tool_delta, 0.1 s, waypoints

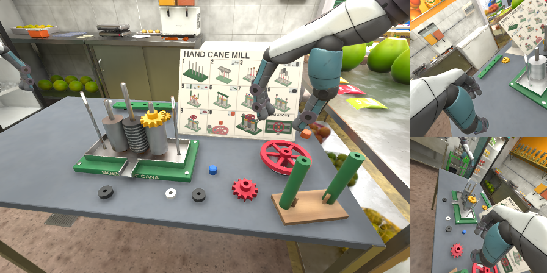R 135 154 278, 0 100 1, -70 0 71, 40, tips 21 28 153, 34 88 155, 9 88 154. L -534 183 468, 0 100 1, -38 1 -92, 62, tips 21 -17 153, 34 -99 155, 9 -99 154. Base. Head 8 36. Camera 397, 0 59 81, 100 0 0

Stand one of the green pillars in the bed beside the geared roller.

R483443561500500479499t500500500i500499500m500499500 L500501500500500498500t500500500i500500500m500499500 B500500500 E501500
